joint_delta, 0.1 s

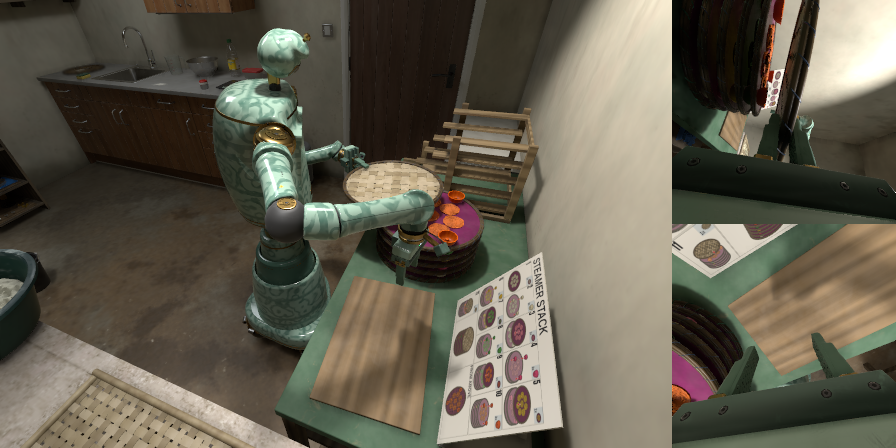R joints 79 86 -77 102 -125 103 -156, 404 -503 201, 1 -1 -100, -64 -77 1, 70. L joints -10 13 -10 128 98 -54 37, 374 48 210, 48 -87 2, -2 1 100, 13. Torso joints 326. Base. Camera 193 -1078 837, 4 78 -62, 100 -8 -4

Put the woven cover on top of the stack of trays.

R501499501499498504499500 L526438463458438514488487 B500500500
